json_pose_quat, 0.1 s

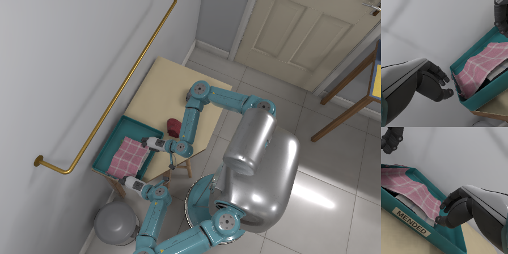R 508 9 862, 41 0 -91, 91 1 41, 20, tips 15 29 125, 21 64 125, 4 64 125. L 507 211 879, 41 1 -91, -91 -1 -41, 20, tips 15 -30 124, 21 -64 126, 4 -64 125. Base. Camera 249 414 2213, 8 -40 -91, -92 -39 10
{"right": {"position": [0.508, 0.009, 0.862], "rotation": [0.149, 0.686, 0.696, 0.150], "gripper": 0.020, "thumb": [0.015, 0.029, 0.125], "index": [0.021, 0.064, 0.125], "middle": [0.004, 0.064, 0.125]}, "left": {"position": [0.507, 0.211, 0.879], "rotation": [0.152, -0.695, 0.687, -0.148], "gripper": 0.020, "thumb": [0.015, -0.030, 0.124], "index": [0.021, -0.064, 0.126], "middle": [0.004, -0.064, 0.125]}, "base": [0.000, 0.000, 0.000]}

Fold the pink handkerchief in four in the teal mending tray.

{"right": {"position": [0.504, 0.009, 0.878], "rotation": [0.145, 0.687, 0.696, 0.149], "index": [0.021, 0.065, 0.125]}, "left": {"position": [0.503, 0.211, 0.892], "rotation": [0.148, -0.695, 0.688, -0.147], "thumb": [0.015, -0.029, 0.125]}}
